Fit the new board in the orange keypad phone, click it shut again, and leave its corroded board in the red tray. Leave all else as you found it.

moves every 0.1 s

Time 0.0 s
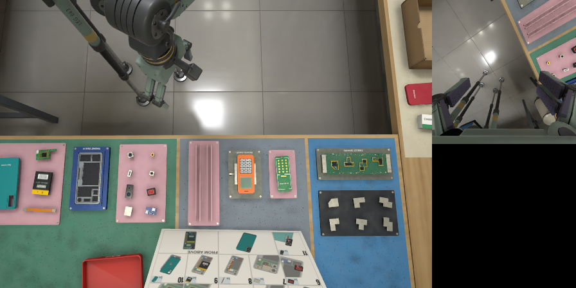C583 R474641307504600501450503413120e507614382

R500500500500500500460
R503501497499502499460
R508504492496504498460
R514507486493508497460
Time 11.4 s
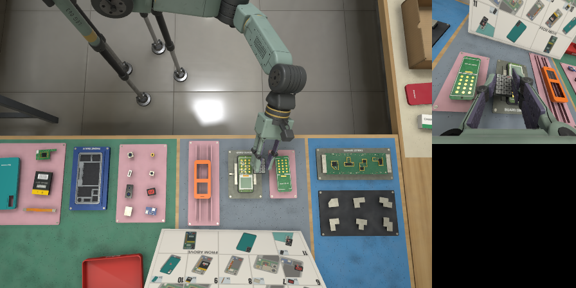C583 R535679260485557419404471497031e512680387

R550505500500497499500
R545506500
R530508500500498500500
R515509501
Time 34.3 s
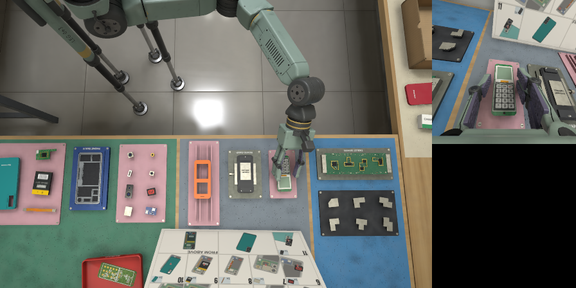C583 R552685254494559419401484496051e510660381

R500505501500499500500
hold
hold
hold
R500499500500500500489
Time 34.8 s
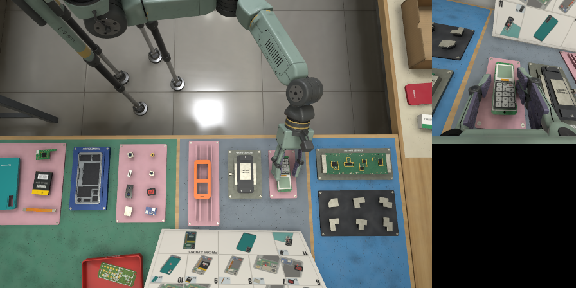C583 R552686254495559419401484495051e510660381

hold
hold
hold
hold
hold
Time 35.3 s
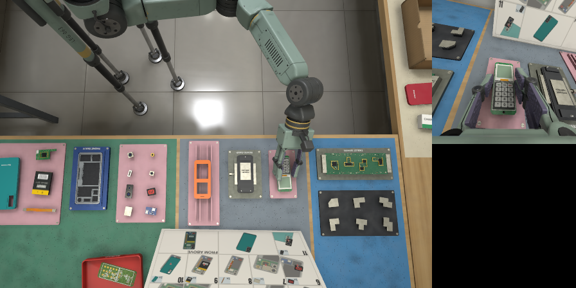C583 R552686254495559419401484495042e510660381

R500497500
R499494500
R497487500
R493482500
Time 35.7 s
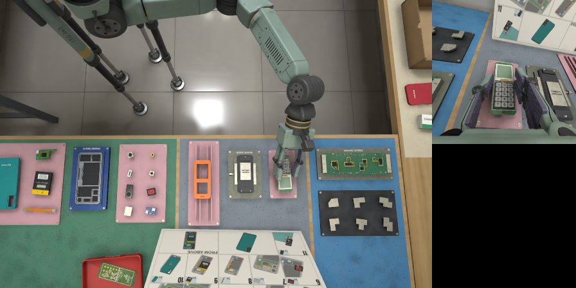C583 R551684254495559419401484495042e510658382

R478485500500501500500
R463493500500502500500
R455499500500502500500
R454501500500502501500
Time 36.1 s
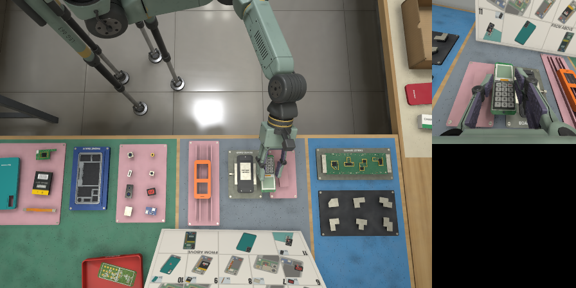C583 R538680254494559420401485497042e509655387

R457500500500502501500
R466501500500502500500
R479504500500502500500
R490507500
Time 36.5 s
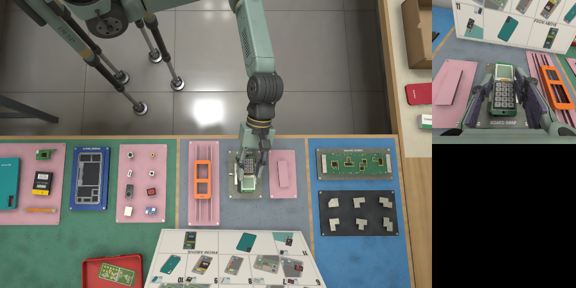C583 R523680254492559420401485499042e507652391

hold
R499502500
hold
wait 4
R500501500
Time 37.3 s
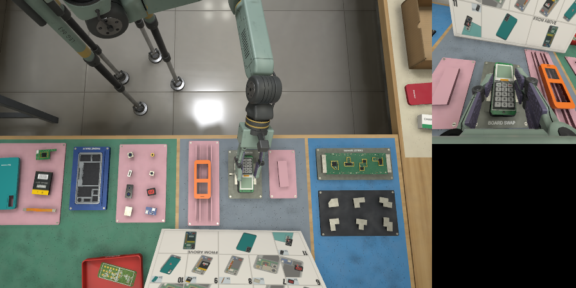C583 R522682254491559420401484500042e507653391

R500503500
R500504500
R500503500
R500502500
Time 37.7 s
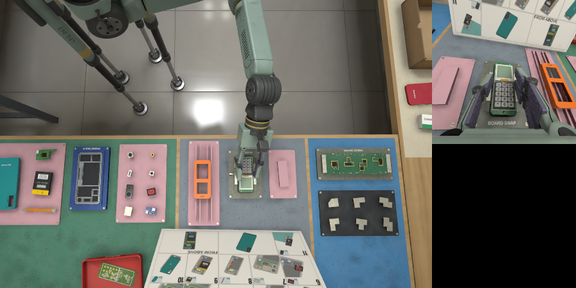C583 R522683254491559420401484500042e507653391

R500502500
hold
R500502500500500500508
hold
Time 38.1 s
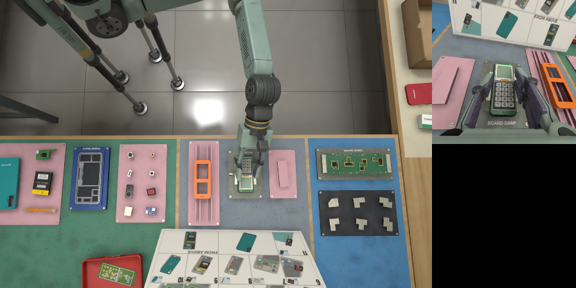C583 R522683254491559420401484499044e507654391

hold
hold
hold
hold
R499488500
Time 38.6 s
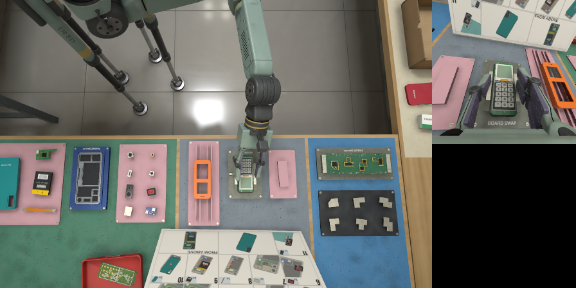C583 R522684254491559420401484499051e507654391

R495478499501500500507
R479481497501500497500
R461492495501500494500
R449498494500499493500
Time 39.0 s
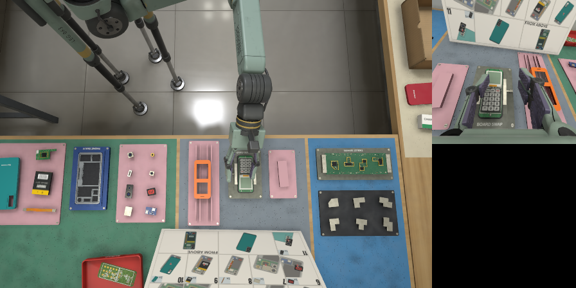C583 R516677253493560420401487499058e507645391

R445500493500499493500
R450501494500500493500
R456502494501500494500
R470504496
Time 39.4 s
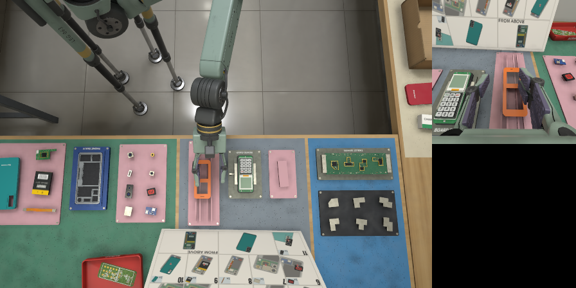C583 R492677250501561421400499498058e504628387

R485507498500500499500
hold
R498502500
hold
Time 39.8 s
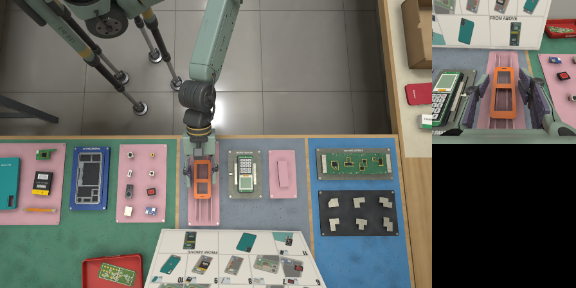C583 R488679249502561421400500498058e505628386

hold
R501500500
hold
hold
hold
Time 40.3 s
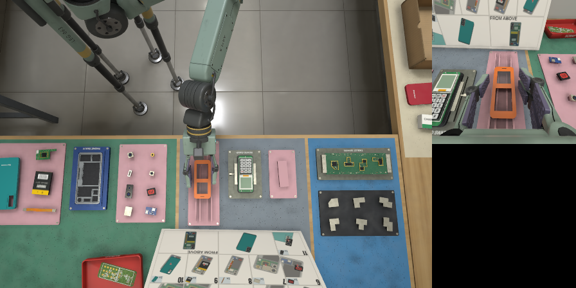C583 R488679249501561421400500498057e505628386

R500508500500501500500
R501515501
R501514501500501500500
R500509501
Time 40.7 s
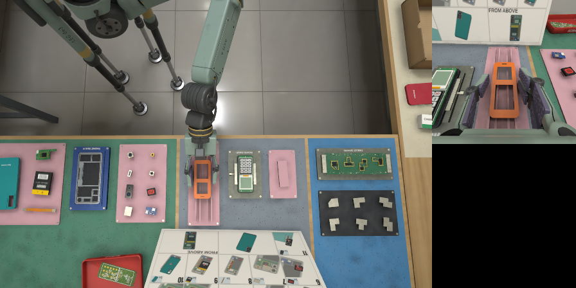C583 R489684250500561421400500499058e506631386

R500504500
hold
hold
R500500500500500500484
hold
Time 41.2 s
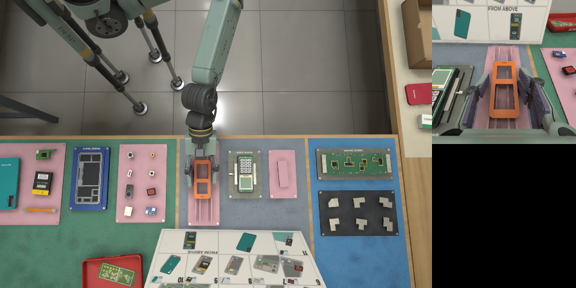C583 R489685250500561421400500500057e506632386

hold
hold
hold
hold
